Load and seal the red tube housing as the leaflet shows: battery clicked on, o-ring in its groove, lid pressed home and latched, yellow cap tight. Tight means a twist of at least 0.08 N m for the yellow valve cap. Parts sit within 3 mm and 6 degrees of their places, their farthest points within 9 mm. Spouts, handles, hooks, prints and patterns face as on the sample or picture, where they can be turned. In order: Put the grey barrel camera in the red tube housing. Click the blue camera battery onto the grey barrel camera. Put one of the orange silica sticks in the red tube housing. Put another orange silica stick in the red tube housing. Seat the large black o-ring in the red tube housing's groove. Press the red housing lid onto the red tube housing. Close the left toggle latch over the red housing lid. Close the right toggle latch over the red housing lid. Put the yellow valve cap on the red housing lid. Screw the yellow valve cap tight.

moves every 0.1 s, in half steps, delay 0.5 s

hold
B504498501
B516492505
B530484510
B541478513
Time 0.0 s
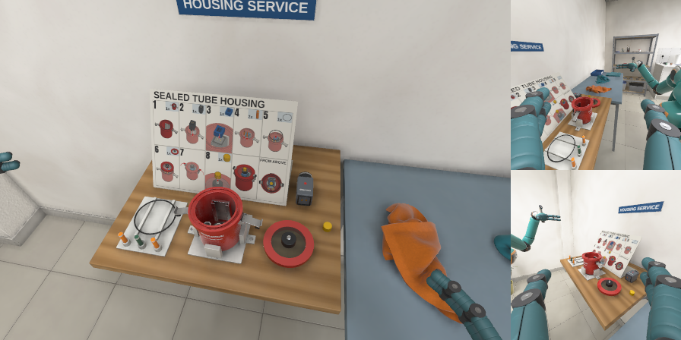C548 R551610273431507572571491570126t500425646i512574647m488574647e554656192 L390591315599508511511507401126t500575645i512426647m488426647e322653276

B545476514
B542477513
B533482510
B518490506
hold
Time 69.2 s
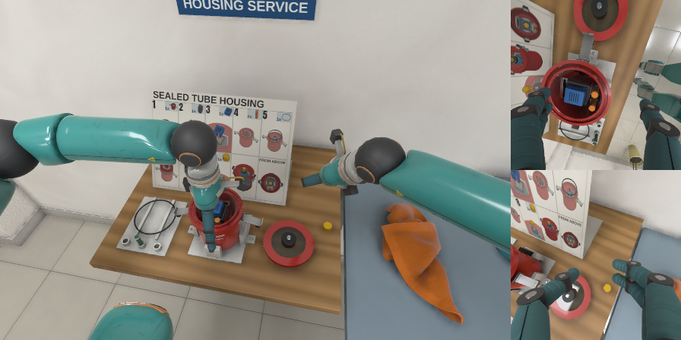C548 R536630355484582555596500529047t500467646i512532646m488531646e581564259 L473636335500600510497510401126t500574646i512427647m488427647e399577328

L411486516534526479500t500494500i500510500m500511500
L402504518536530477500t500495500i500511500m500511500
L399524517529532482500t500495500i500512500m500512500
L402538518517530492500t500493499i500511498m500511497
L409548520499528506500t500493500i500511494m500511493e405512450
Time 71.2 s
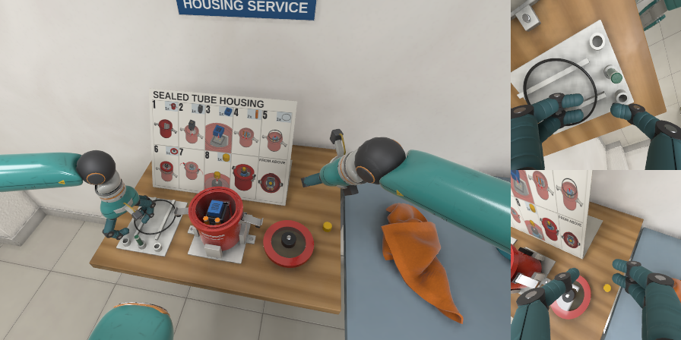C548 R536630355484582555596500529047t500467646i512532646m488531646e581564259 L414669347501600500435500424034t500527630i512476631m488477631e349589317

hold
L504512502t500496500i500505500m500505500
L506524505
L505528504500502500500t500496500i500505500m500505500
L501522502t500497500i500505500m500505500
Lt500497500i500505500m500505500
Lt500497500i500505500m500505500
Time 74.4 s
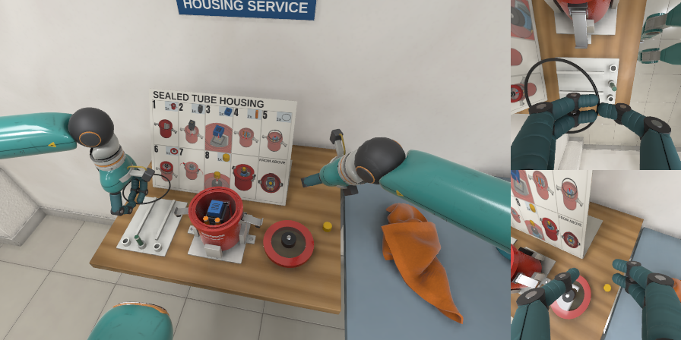C548 R536630355484582555596500529047t500467646i512532646m488531646e581564259 L428640346500600500489500401000t500511629i512495631m488494631e361575321

L596496486502442499500
L594498488499440498500
L585502489499442498500
L578504490502446499500
L564504491502454499500
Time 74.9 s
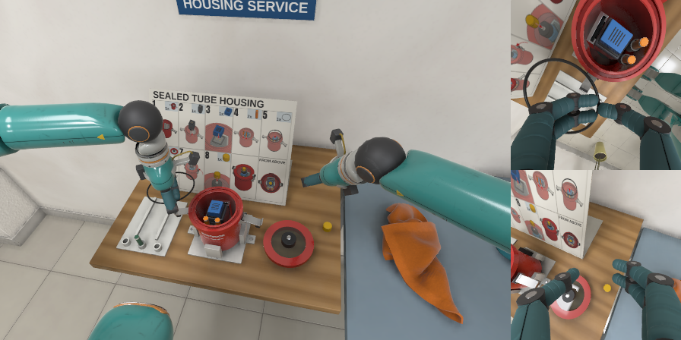C548 R536630355484582555596500529047t500467646i512532646m488531646e581564259 L450637344500600500537500407000t500511629i512495631m488494631e379573326

L551504494502462499500
L535504496500472500500m500506496e535496490
L523504497499482498500
hold
L503502500502498499500
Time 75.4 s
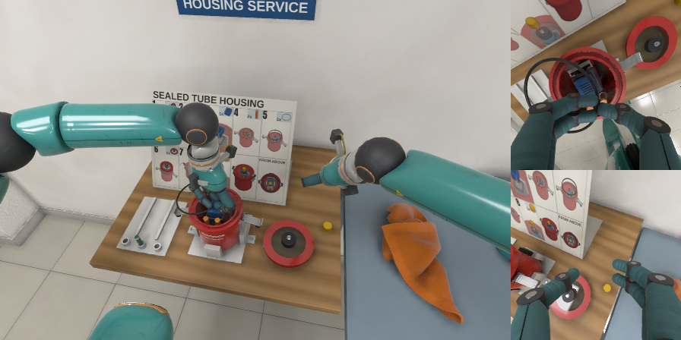C548 R536630355484582555596500529047t500467646i512532646m488531646e581564259 L475637341500600500579500439000t500511629i512495631m488494631e402572326

hold
L500498500500500500500
hold
L500500500
hold
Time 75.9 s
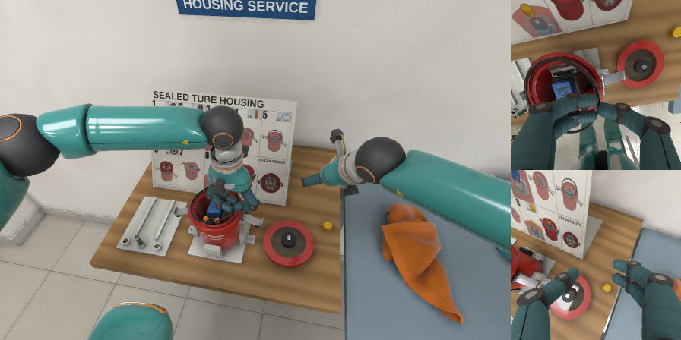C548 R536630355484582555596500529047t500467646i512532646m488531646e581564259 L483638340500600499591500459000t500511629i512495631m488494631e411572325

hold
L502512499502500503500
L503522500505500506500
L503526500
L500522500501500502500
L500520500
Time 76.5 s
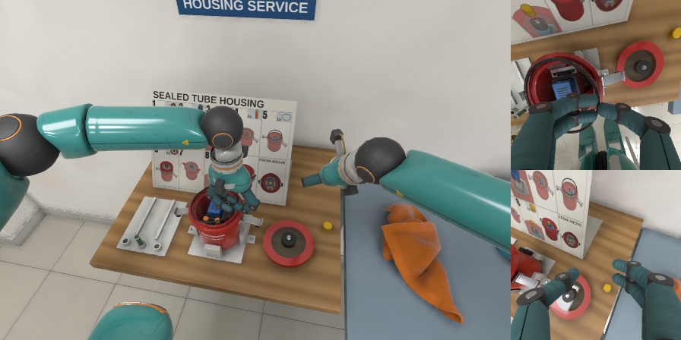C548 R536630355484582555596500529047t500467646i512532646m488531646e581564259 L483637340500600500591500459000t500511629i512495631m488494631e411572325

L498516501
L498510501
hold
hold
hold
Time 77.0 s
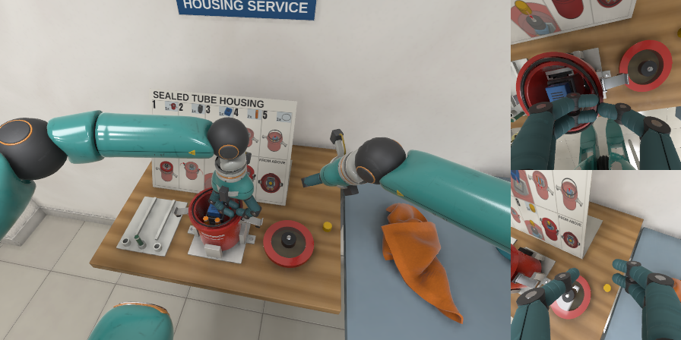C548 R536630355484582555596500529047t500467646i512532646m488531646e581564259 L484643340497600502591503459000t500511629i512495631m488494631e413575325

L500502500t500498499i500503498m500503498
L500504500t500499500i500501500m500501500
L500502500500500500500t500502500i500499500m500498500
Lt500503500i500497500m500497500
Lt500505500i500496500m500495500
Lt500506500i500491499m500491500
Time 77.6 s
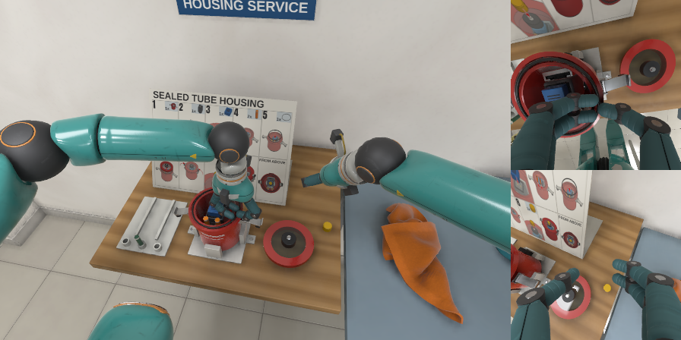C548 R536630355484582555596500529047t500467646i512532646m488531646e581564259 L484645340497600502591503459000t500511630i512495631m488494631e413575325

Lt500503500
Lt500501500
Lt500499500
hold
hold
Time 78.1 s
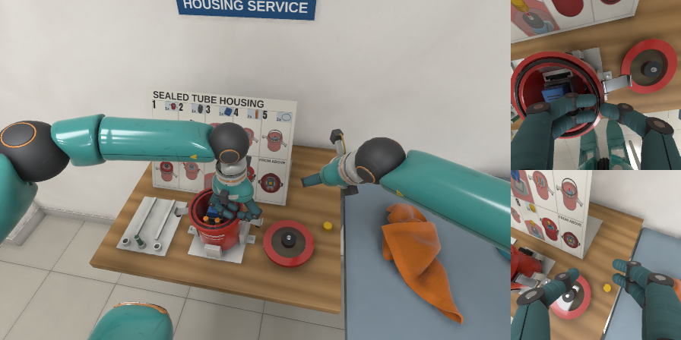C548 R536630355484582555596500529047t500467646i512532646m488531646e581564259 L484645340497600502591504459006t500515630i512492632m488491631e413575325

L502498499m500500499
L505496496
L511494494498500497500
L517494492496500495500
L517500492
L514506495499498498500
L506510498499498498500
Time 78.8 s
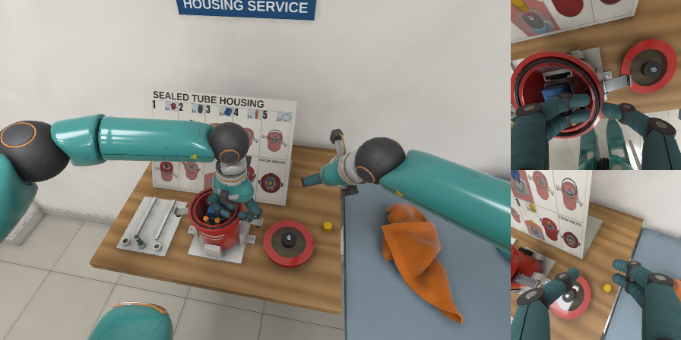C548 R536630355484582555596500529047t500467646i512532646m488531646e581564259 L484645340497600502591504459015t500516630i512485631m488485631e413575325

L502510499
L500510500
L500512500m500500501
L500512500
L500514500
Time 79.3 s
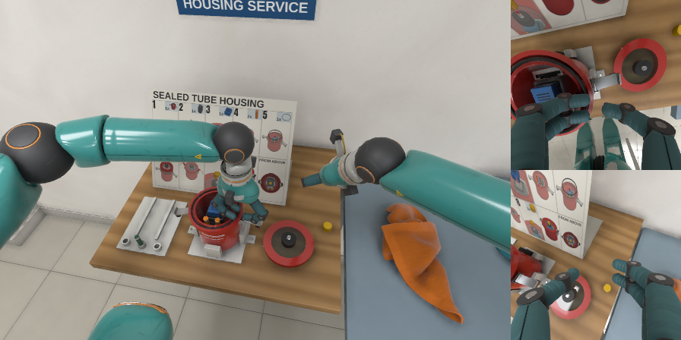C548 R536630355484582555596500529047t500467646i512532646m488531646e581564259 L487644338499600500591501459015t500516630i512485631m488485630e416576324

Lm500499502
Li500499502
hold
Li500499503m500498503
R500500500t500496500i500504500m500504500 L502510499m500498504
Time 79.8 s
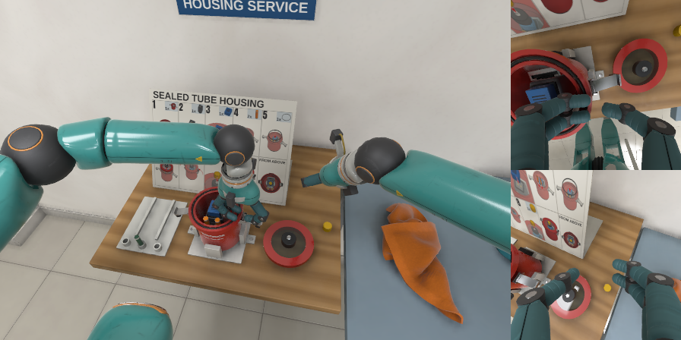C548 R536630355484582555596500529047t500467646i512532646m488531646e581564259 L488646338500600500592500460014t500516630i512486629m488486629e416577324

R496504498492494496500t500492500i500508500m500508500 L502494499i500498504
R489514493484488492500 L500476500500502497500m500497504
R478528482480486490500 L486468505509506493500
R464546470476484488500 L470468510519508488500i500501499m500500499
R454562460475482487500 L446474519519510488500i500501498m500501498
R453570458473482488500 L426474529517508489500
R457570460476484488500e475504550 L413474537515508491500m500501499
R460568465477484490500 L407474540517508489500
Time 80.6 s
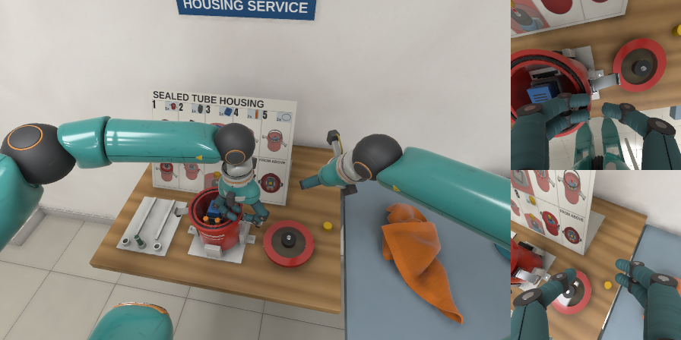C548 R535632354484585549594499533059t500462646i512537646m488537646e580564262 L488644338500600500591500459015t500516630i512484632m488484632e415576324

R465560471481486492500 L402476540517510489500
R474550477485490494500 L402480540517510489500e384488478
R483536485491494495500 L402484540515508491500
R491524492493496498500 L402488540515508491500
R496514495 L401492542515508491500
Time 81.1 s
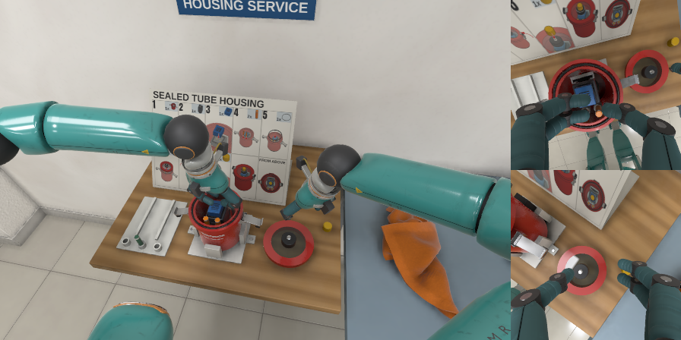C548 R524648343488596527588498547062t500460646i512539646m488539646e575565273 L472636344511598516588498452015t500516630i512485631m488485631e393569326

R499506498 L401496542515508491500
L407496540515508491500
L411498536517508492500e419508444
L425500530515506493500e436504451
L441502525512506493500e454506460
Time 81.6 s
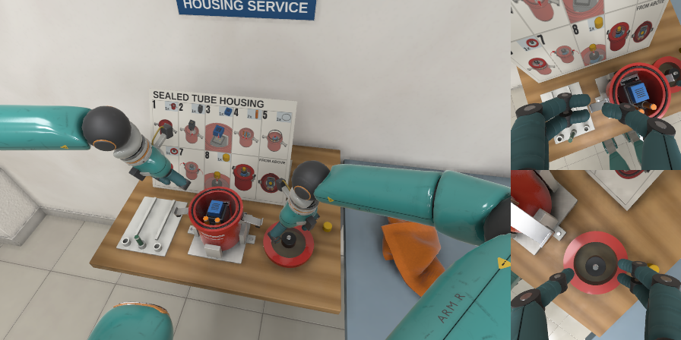C548 R518660338491599514583500555062t500460646i512539646m488539646e570569282 L446631355522593530583498445015t500516630i512485631m488485631e362567320

L458504517508504494500
L470498513506502495500
L485504507
hold
L500500500
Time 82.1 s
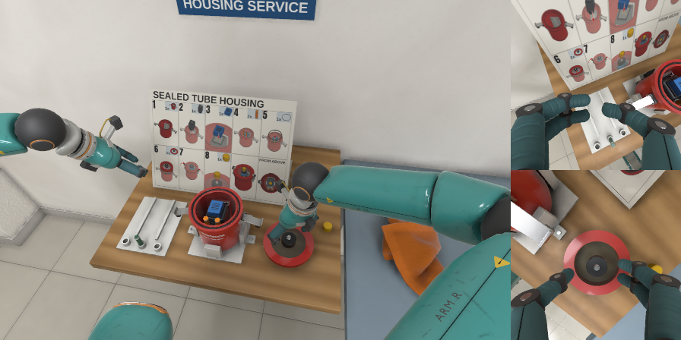C548 R517660337491599513583500555062t500460646i512539646m488539646e570569282 L422629365532585541579500439015t500516630i512485631m488485631e339570306

hold
hold
hold
hold
R500514500499498498500t500505500i500495500m500495500
